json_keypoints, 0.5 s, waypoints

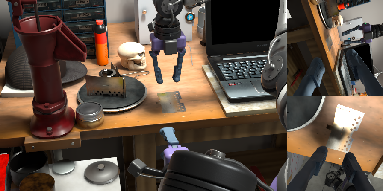R 261 -543 98, 0 0 -100, -100 -3 0, 28. L 312 -240 98, 0 -99 -14, 0 -14 99, 40. Camera 450 561 701, -10 -86 -51, -99 13 -3
{"right": {"points": [260.7, -543.2, 218.0, 284.8, -541.8, 98.0, 236.6, -543.5, 98.0]}, "left": {"points": [312.5, -121.3, 115.1, 312.3, -244.3, 127.9, 312.2, -235.8, 68.3]}}

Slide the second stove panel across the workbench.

{"right": {"points": [260.8, -543.9, 212.2, 284.9, -544.1, 92.3, 236.8, -544.0, 92.2]}, "left": {"points": [299.6, -139.0, 81.0, 299.4, -259.1, 110.6, 299.5, -258.9, 50.5]}}
